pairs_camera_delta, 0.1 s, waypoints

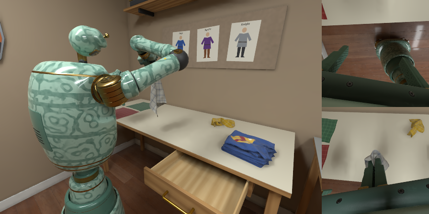R -43 -245 999, 39 51 77, 89 1 -45, 2. L -313 -35 1202, 2 96 27, 56 22 -80, 108. Base. Camera 1320, -1 -96 -29

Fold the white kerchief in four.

R: position x=+0 y=+1 z=+1 rotation rx=-0.1 ry=+0.3 rz=-0.2 grip=+2 | L: position x=+1 y=+0 z=+0 | base forward=+74 left=+38 turn_left=+0.1
